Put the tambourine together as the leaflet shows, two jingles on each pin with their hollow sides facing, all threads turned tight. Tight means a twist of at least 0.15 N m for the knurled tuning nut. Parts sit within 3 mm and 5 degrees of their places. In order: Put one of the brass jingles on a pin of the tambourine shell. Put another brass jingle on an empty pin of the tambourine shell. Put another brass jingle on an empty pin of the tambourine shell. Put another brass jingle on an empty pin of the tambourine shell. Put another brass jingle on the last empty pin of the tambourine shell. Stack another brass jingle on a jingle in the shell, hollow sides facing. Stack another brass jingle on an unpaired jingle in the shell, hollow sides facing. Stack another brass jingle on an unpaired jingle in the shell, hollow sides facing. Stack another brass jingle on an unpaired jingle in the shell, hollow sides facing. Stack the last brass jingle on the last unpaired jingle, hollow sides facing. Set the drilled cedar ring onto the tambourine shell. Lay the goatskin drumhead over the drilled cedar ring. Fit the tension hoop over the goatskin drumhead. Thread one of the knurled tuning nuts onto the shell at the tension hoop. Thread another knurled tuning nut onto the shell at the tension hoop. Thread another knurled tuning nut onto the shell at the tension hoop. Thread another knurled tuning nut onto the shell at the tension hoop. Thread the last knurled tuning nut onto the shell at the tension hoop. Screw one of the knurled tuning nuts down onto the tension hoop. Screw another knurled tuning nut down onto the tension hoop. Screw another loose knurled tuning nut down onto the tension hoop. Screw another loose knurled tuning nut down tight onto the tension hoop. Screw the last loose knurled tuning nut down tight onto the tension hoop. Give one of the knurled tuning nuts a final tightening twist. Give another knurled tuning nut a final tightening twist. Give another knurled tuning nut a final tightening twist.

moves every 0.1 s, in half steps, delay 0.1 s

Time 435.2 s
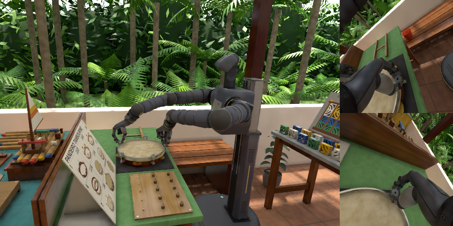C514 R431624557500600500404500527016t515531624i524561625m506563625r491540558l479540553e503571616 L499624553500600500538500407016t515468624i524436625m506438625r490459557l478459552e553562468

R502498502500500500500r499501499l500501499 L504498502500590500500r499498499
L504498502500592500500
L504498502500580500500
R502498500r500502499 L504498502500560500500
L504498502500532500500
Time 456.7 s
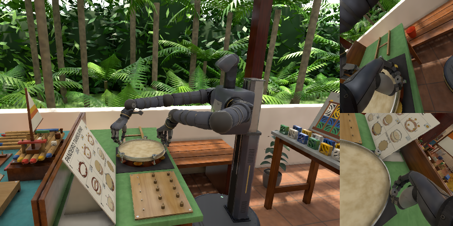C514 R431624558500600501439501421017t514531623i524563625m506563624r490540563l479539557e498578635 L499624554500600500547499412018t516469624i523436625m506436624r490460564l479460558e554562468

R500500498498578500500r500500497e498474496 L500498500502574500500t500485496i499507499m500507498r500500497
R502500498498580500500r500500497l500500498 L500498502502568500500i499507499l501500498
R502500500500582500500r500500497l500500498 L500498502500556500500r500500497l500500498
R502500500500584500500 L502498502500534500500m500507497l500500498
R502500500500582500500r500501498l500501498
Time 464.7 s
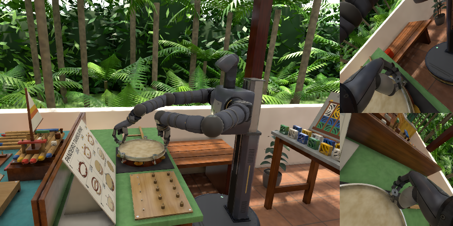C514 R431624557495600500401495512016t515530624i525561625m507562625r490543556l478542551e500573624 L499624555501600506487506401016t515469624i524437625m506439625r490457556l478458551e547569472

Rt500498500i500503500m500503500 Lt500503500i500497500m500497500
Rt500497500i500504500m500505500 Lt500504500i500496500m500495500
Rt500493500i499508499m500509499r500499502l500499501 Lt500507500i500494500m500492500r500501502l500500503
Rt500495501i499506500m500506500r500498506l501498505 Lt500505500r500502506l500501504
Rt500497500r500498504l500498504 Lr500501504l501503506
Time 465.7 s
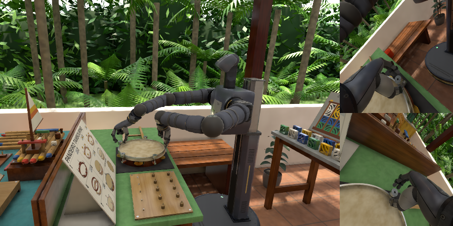C514 R432624557495600500401495512034t515522624i524571625m507572626r490540565l479539559e500573624 L499624555501600506487506401034t515478624i524429625m506428625r490461564l478460557e547569472

R500500500500470500500 L500500500498472500500r500499501l501500501
R498500500500450500500 L500500500500454500500r500499501
R498500502500434500500 L500500500500440500500
R498498502500426500500 L500500500500436500500r500500501l500501501e531468479
R498498500498430500500 L500498502500438500500
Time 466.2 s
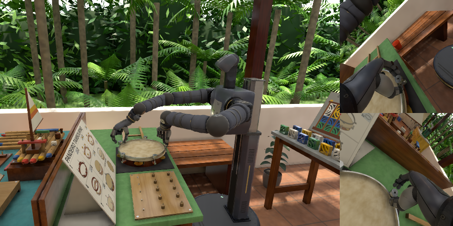C514 R431624557495600499403495476034t515522624i523571625m507572626r490540566l479539559e498575634 L499624555499600505520505402034t515478624i524429625m506428625r490460565l479460559e552567469

R498498500498446500500 L500498502500452500500
R498500500500464500500 L500500500502468500500
R498500500500482500500 L498500500502482500500
L500500500500494500500
hold
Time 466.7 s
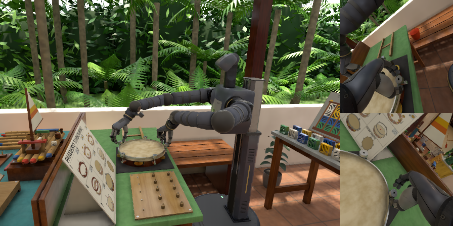C514 R431624557496600497422495437034t515522624i523571625m507572626r490540566l479539559e497577640 L499624555497600505556506417034t515478624i524429625m506428625r490460566l478461560e555562467

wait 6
R500502500
hold
hold
R502500502t500505500i500495500m500494500 L502500500t500496500i500504500m500505500
R504500502t500511500i500488500m500487500 L504500502t500489500i500511500m500512500
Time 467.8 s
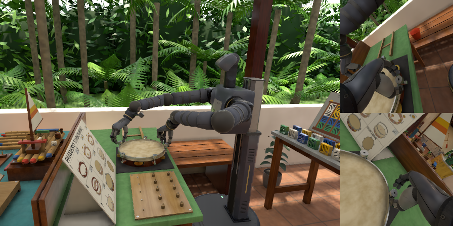C514 R431624557496600497422495437034t515522624i523571625m507571626r490540566l479539559e497577640 L499624555497600505556506417034t515478624i524429625m506429625r490460566l478461560e555562467

Rt500511500i500488500m500487500 Lt500489500m500512500
R502500500t500510500i500494499m499494499 Lt500490500i500510500m500506499
Rt501504499m499497498 Lt501497499i499501500
Rt502515494i498491496m499492495r500500498l500501498 Lt502486495i498506497m500507496r500499498l501499498
Rt503524490i498486495m499487494r500500497l501500497 Lt503475490i497511495m499512494r500500497l501500497
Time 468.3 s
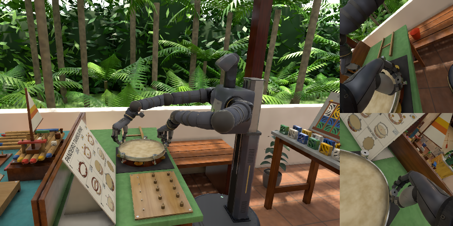C514 R431624557496600497422495437018t514530625i524563626m506562626r490540566l479539559e497577640 L499624555497600505556506417018t515471625i524437626m506438625r490460566l479461560e555561467

Rt504526489i498485494m499486493r500500497l501500497 L500500500500502500500t504472489i498513495m499514494r500500497l501500497
R500498500500510500500t504527489i497484495m500486494r500500497l501500497 L500498500500510500500t504472489i498514495r500500497l501500497
R500498500500522500500r500500497 L500498500500522500500r500500497
R502498500500534502500r500500497l500500498 L500498500500534500500r500500497l500500498
R502498500500542502500r500500497l500500498e499488484 L502500500500542500500t502473489r500500497l500500498
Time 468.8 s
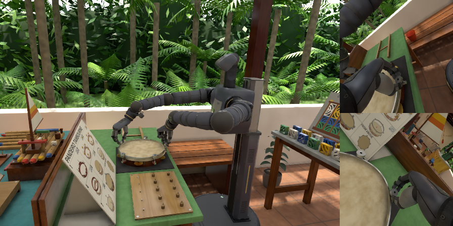C514 R431624557496600497416495446015t514531624i523562626m507561625r490540561l479539555e497576640 L499624555498600505546505411015t516469624i524438625m506440625r490460561l479461555e555562467

R502498500500546500500 L502500502500544500500e486512507
R502498500500546500500i498484494r500501498l500501498 L502498502500546500500t499480493i498511496m500509496r500499497l500499498
R502498500500544500500 L502500502500544500500t498482494i498511497m500508497l500499498
R502498500500542500500 L502500502500542500500
R502498500500536500500t506526490i497485495r499501499l500501499 L502498500500538500500r500499499l500499499
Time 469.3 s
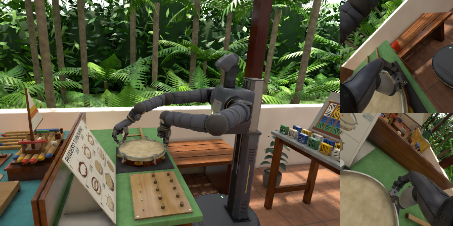C514 R432624557495600499401495485015t513531624i524561625m507561625r490541558l479540552e498574634 L499624555500600505506505400015t517469624i524438625m505440625r490459557l479460552e550566470

R502498498500530500500 L502500500500532500500l500499499
R502498500500518500500 L502500500500518500500t498480493i498511496m501509496r499499499
Rt508526490i497487495m499487494r500501499l500501499 Lt498477491i498512495m501510495r499499499
R500498500 Lt498474490i498514495m500511495r499498499
Rt508525491r500501499 Lt498472489m500512494
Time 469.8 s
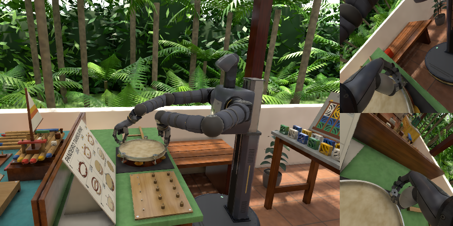C514 R432624557495600500400495503015t513531624i524561626m507561625r490542556l478542551e499574628 L500624555501600505488506401015t517469624i524438625m506440625r490458556l478458551e547569472

Rt505519494i498490497m499491496 Lt498479493i498510497m500509496r500499500
Rt501507498i499496499m499497499 Lt500493498i499503499m500503499r500501500
Rt499500500i500501500m500501500 Lt501501500i500499500m500499500
Rt500498500i500502500m500502500r500499500 Lt500502500i500498500m500498500
Rt500498500i500503500m501503500 Lt500503500i500497500m500497500
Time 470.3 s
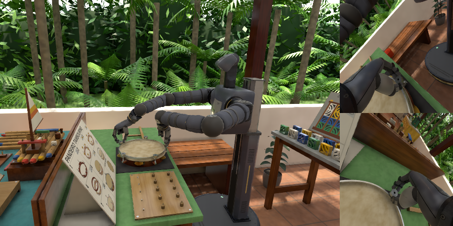C514 R432624557495600500400495503019t512528624i524562626m507562626r490543556l478542551e499574628 L500624555501600505488505401018t517471624i524437625m506439625r490458556l478458551e547569472

Rt500497500i500504500m500504500 Lt500504500i500496500m500496500
Rt501493500i500508500m500509500r500499502l500499501 Lt499507500i500493500m500490500r500500503l500501504
Rt502495500r500499506l501498505 Lt499504500r500501503l500501503
Rr500499505l500498504 Lt499502500m500495500r500501507l501502506
Rt501500500m499501500l501499506 Ll501500503
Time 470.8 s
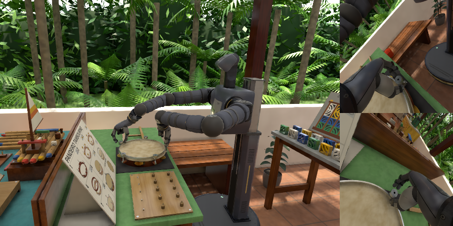C514 R432624557495600500400495503034t514522624i524571626m507571626r490541560l478540554e499574628 L500624555501600505488505401034t516478624i524429625m506429625r490459559l478460554e547569472

Rr500500502 Lt499500500l500500503
Rr500500502l501500504 Lr500500502l500500502
R500500500500498500500t501500500r500500502l500500502 L500500500500498500500r500500502l501501502
R500500500500488500500r500500502 L500500500500488500500l501500501
R500500500500476500500r500500502e493496524 L500500500500474502500r500500501l501500501e515486487
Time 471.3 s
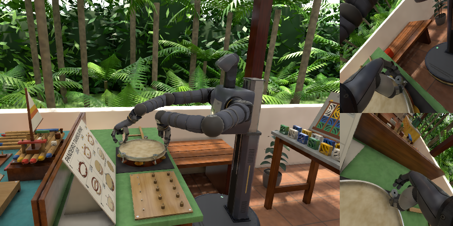C514 R432624557495600500400495501035t515522624i524571626m506572626r490540564l479539559e499574628 L500624555501600505490505401034t515478624i524429625m506428625r490459565l479461559e547569472

R500500502500458500500r500500502 L500498500500456502500i499500500l500500501
R500498502500442500500 L500498500500442500500
R498498502500434500500 L500500500500436500500
R498500502500436500500 L500500502500436500500e523466487
R498500502500450500500 L500498502502450500500
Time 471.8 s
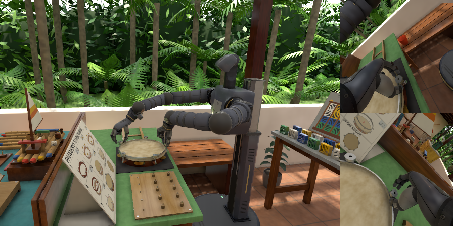C514 R431624557496600498411495455035t515522624i524571626m506572626r490540566l478539559e497575638 L499624555498600505537505407034t515478624i523429625m506428625r490459566l479461560e553564468

R498500502498466500500 L500498502502466500500
R498500500498482500500 L500500500500482500500
hold
hold
hold
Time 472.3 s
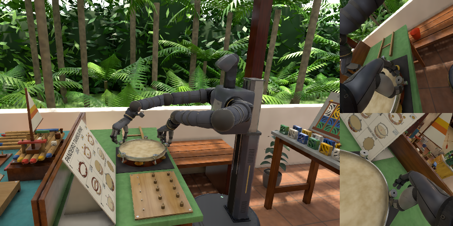C514 R431624557496600496423495437035t515522624i524571626m506572626r490540566l478539559e497577641 L499624555497600505556506417034t515478624i523429625m506428625r490459566l479461560e555560467

hold
R504500500t500508500i500490500m500491500 L502500500t500492500i500508500m500509500
R506500500t500512500i500486500m500487500 L504500498t500488500i500512500m500512500
Rt500512500i500490499m500488499 Lt500489500i500512500m500513500
Rt500499500i500494499 Lt500499499i500500499m500500499
R500500500t501506498i499494498m500497498 Lt502489496i499504498m500502497r500500498l500500498
Rt502517494i498489496m500492496r500500498l501500498 Lt502482493i498507496m500505495r500500497l501500497
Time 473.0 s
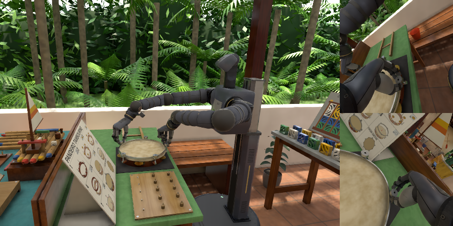C514 R432624557496600496423495437018t515528625i524562626m506562626r490540566l478539559e497577641 L500624555497600505556506417019t515471625i524437626m506438626r490459566l479461560e556560467

Rt503528490i497485495m499488494r500500497 Lm500506497r500500497
R502498500500502500500t504530488i497484494m499487493r500500497l501500497 L500498502500502500500t502481493i498510496m500507497r500500497l501499497
R502498500500510500500t504530488i497483493m499486493r500500497 L500496502500510500500t502485495i499509497m500506498r500500497
R502498500500522500500r500500497l500500498 L500496502500522500500t502483494l500500498
R502498500500534500500t506529489r500500497l500500498e499486488 L500498502500534500500t501485495r500499497l500500498
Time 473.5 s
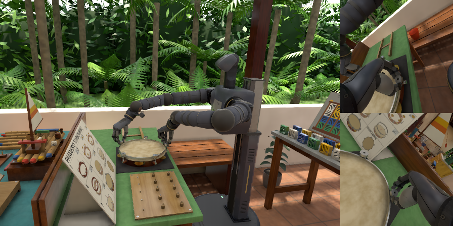C514 R432624557496600497421495439015t513530624i525560626m506560625r490540562l479539556e497577641 L500624555497600505553505415016t515469623i523436625m506438624r490459561l479460555e556560467

R502498500500542500500 L502498502500542500500m500505498l500500498
R502498500500544500500t508528489i495485494m500487494r500501497l500501498 L502498502500546500500r500499497l500499498e481514511
R502498500500546500500t508524491i496487495m500488495l500501498 L502498502500546500500t499482493i498510497m500506497l500499498
R502498500502544500500t508526490i496486495r500501498l500501498 L502498500500544500500t499479492i498511496m500507497r500499498
R500498500502542500500t508526490r500501498l500501498 L502498500500542500500t499476491i498513496m500508497l500499499
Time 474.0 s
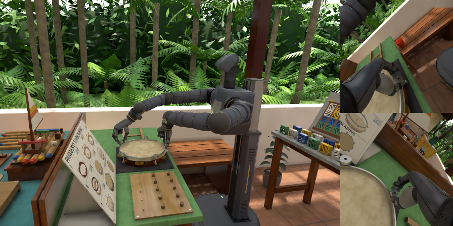C514 R432624557496600498404495473016t512530624i524560625m506561625r490541558l479540553e498574636 L500624555499600505518505402016t518469623i524436625m506439624r490458557l478459552e552564469

R500498500500538502500 L502498500500538500500t498477491m500509496r500499499
R500498500500532502500i498487495r499501499l500501499 L502498502500532500500
R500498502500518500500t505523493i499491497m499489495r499501499 L502498502500518500500i498514495
Rt506525491i498490496m499488494r499502499
Rt506526491m499487494
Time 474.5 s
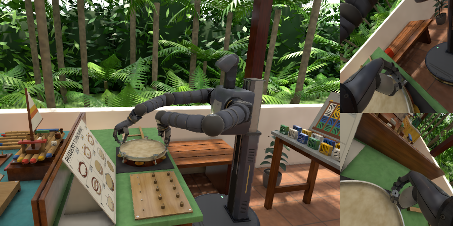C514 R432624557495600500400495503015t514530624i524557625m506561626r490542556l478542551e499574628 L500624555501600505488506401016t518468623i524436625m506439624r490457556l478458551e547568472

hold
Rt504519494i498493497m500490496 Lt497482494i499510497m500506497
Rt501507499i500498500m500497499 Lt499494498i500503499m500502499
Rt500499500i500501500m500501500 Lt500501500i500499500m500499500
Rt500498500i500502500m500502500 Lt500502500i500498500m500498500
Rt501498500i500503500m500503500 Lt500503500i499497500m500497500
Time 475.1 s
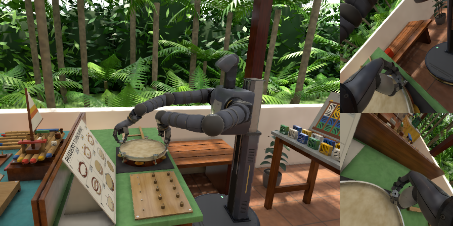C514 R432624557495600500400495503018t514527625i524558625m506562626r489543556l478542551e499574628 L500624555501600505488505401019t518470624i524435625m506438624r490457556l478458551e547568472

Rt501497500i500504500m500504500 Lt500503500i500496500m500496500
Rt501493500i500511500m500508500r500500503l501498503 Lt498506500i500496500m500492500r500500503l501502502
Rt500496500r500498506l500499503 Lm500494501r500501504l500501502
Ri500507500r500497507l501498505 Lt498504501r500502507l500502505
Rt500501500r500499504l500499503 Li500499501r500501504l500500504
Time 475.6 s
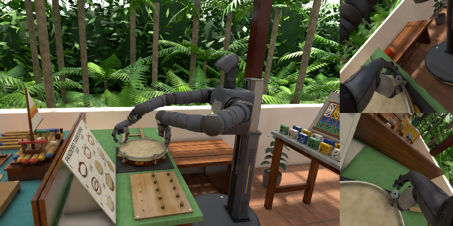C514 R432624557495600500400495503034t515521625i524570625m506571626r490542560l478541554e499574628 L500624555501600505488505401032t516476624i524430625m506429625r490458559l478460553e547568472

Rr500500502 Li500499500r499499503l500500502
Rr500500502l500500502 Lt499500500r500500502l500500502
R502500500500498500500 L500500500500498500500r500500502
R500500500500488500500r500500502l501500502 L500500500500488500500e506488496
R500500500500476500500e495494526 L500500500500476500500r500501501l501500501
R500498502500458500500m501500500r500499501l501500501 L500498500500458500500r500501501l501500501
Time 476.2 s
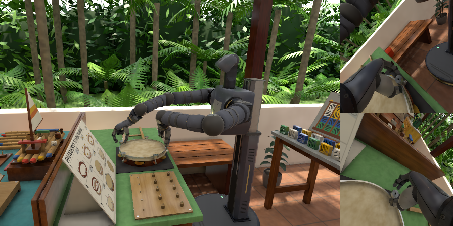C514 R432624557495600500400495499034t515522625i524571625m506571626r490541565l478539558e499574629 L500624555501600505492505400034t515478624i524429625m506429625r490459565l478460558e548567472

R500498502500442500500l500500501 L500498500500442500500r500501501
R498500502500434500500 L500500500500434500500l500501501
R498500500498436500500 L500500500500436500500
R498500500498450500500 L500498502500450500500
R500500502500466500500 L500498502502466500500e508478496
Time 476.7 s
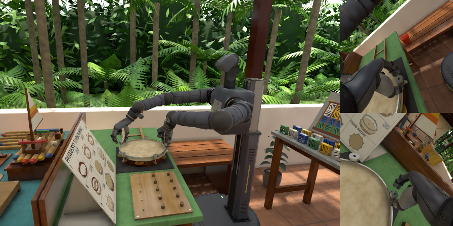C514 R432624557496600497414495450034t515522625i524571625m507571626r490540566l478539559e497575640 L500624555498600505542505409034t515478624i524429625m506429625r490460566l478461559e555561467

R500500500500482500500 L500498500500482500500
L500500500500494500500
R500500500 L500500500
hold
hold
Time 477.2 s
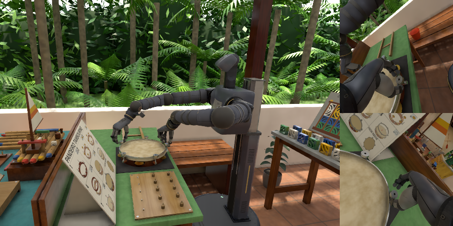C514 R432624557496600497423495437034t515522625i524571625m507571626r490540566l478539559e497577641 L500624555497600505556506417034t515478624i524429625m506429625r490460566l478461559e555558467

hold
Rt500502500i500499500m500498500 Lt500499500m500501500
R504500504t500510500i500491500m500490500 L504502502t500490500i500508500m500509500
R506498508t500513500i500488500m500487500 L506502502t500488500i500511500m500512500
Rt500507500i500488500m500492499 Lt500488500i500511500m500511500
Rt500505498i499500499m499499498 L502500502t501501499i500504500
Rt501515494i498497497m499493495r500501498l501500498 Lt502492497i499502499m500503498
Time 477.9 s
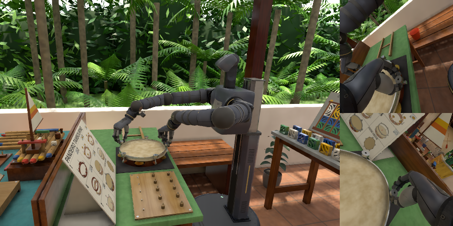C514 R433624558496600497423495437018t515529625i524562626m507563627r490540566l478539559e497577643 L500624555497600505556506417018t514471625i524437626m506438626r490460566l478461559e556558467

R500500502t502522491i498495496m499491494r500500497 Lt503480493i498506497m500507495r500499498l501499498
Rt501519493m500492496l501500497 Lt504470490i498511496m500511494r500500497
R500498500500502500500t501521492i499493497m500491496r500500497 L502498502500502500500t504469488i498513495m500513493r500500497l501499497
R498496500500512500500t501523491i499491497m500489495r500500497l501500498 L502498502500510500500m499514493r500500497
R500496500500522502500t502524490i499490497r500500497l500500498 L502498502500522500500t505471488r500500497l500500498
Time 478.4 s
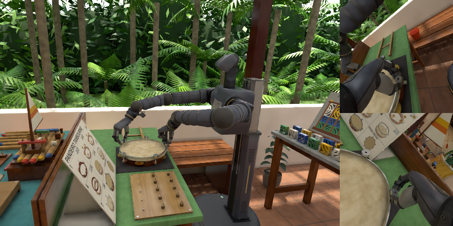C514 R433624558497600497422495437016t516531624i523562624m506563624r490540562l479539556e497577643 L500624555497600505555505417015t513469624i524438625m507439625r490460563l479460557e556558467

R500496500500534502500r500501497l500500498e499486488 L502498502500534500500i498514495r500500497l500500498
R498496500500542500500m499488495l500501498 L502498502500542500500t505472489r500500497l500500498
R498496502500546500500i498491497r500501497l500501498 L502498502500546500500
R498496502500546502500 L504498502500546500500m500512495r500499497l500499498
R498496502500546502500r500501498l500501498 L504498502500546500500
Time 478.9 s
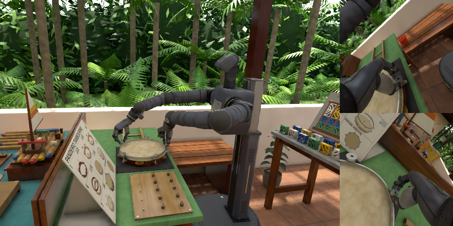C514 R433624558496600498407496464015t512532623i524561624m506563624r490541558l478540553e497574639 L500624555499600505527505404014t517468624i524437625m505441624r490460559l479460554e553562468

R498496502500544500500t507525490i498493497 L504498502500544500500t499472488i497517494m500510495l500499498e475512517
R498496502500538500500 L504498502500540500500t497472488r499499499
R498496502500532502500t509525490r500502499e505490468 L504498502500532500500
R498496500500520502500 L506498500500520498500
Lt496473489r500498499
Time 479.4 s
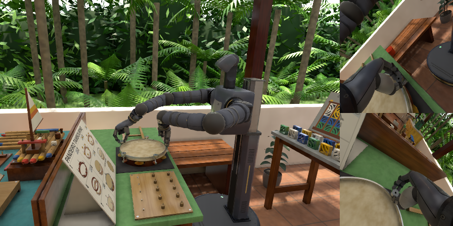C514 R433625558495600500400495500015t511531623i524560623m506562624r490542556l478541551e499573631 L500624555500600505492505400014t519468624i523436625m505442624r490458557l478459551e547566472

hold
Rt510526490 L504498502t495473489m501509496
R502498500500500500500 L502500500500500500500
hold
R500498500
